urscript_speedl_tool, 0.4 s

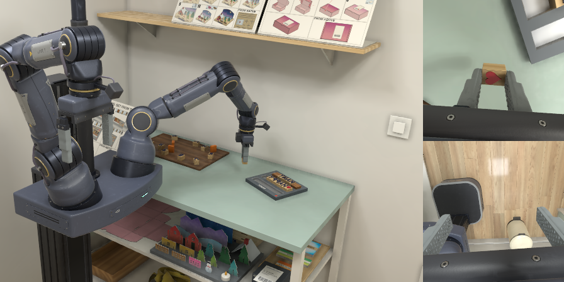R -248 391 943, 0 100 0, -51 0 -86, 110. L 183 808 1911, 0 100 0, 9 0 -100, 29. Base. Camera 892, 2 36 93, 100 -5 0

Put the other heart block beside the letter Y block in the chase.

speedl(in_tool([0.000, 0.000, 0.000, 0.00, 0.00, 0.00]), a=5) # right
rq_move(0) # right
speedl(in_tool([0.167, 0.082, 0.003, -0.02, 0.00, 1.79]), a=5) # left
rq_move(206) # left
set_base([0.000, 0.000, 0.000])
